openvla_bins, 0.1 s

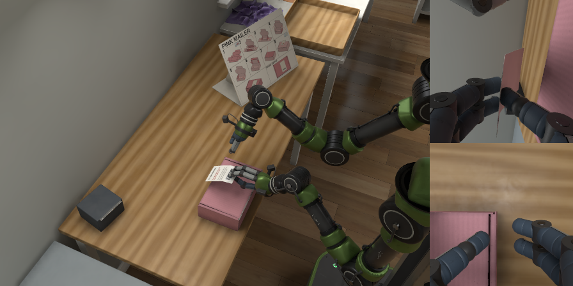R 69 12 1643, -28 53 80, 32 -73 60, 24, tips 0 -21 146, 12 20 147, -12 20 146. L 65 113 1538, -91 -25 34, 8 69 72, 0, tips 0 5 145, 12 -6 146, -12 -6 146. Base. Camera 2156, 0 -67 -75

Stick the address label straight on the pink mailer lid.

128 128 128 128 128 128 49 128 128 128 128 128 128 128 128 128 128 128 128 128 128 128 0 128 128 128 128 128 128 128 128 128 128 128 128
